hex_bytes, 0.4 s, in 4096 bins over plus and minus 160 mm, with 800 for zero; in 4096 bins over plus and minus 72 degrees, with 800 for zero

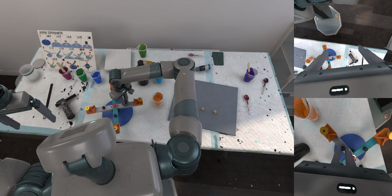R -206 982 559, 0 100 0, -66 0 -75, 17. L -473 614 277, 0 100 0, -98 0 -18, 128. Base. Camera 1098, -6 86 51, 100 7 0

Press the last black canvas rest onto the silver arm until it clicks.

7FF7FC853800800800FFF800800800800800800000800800800
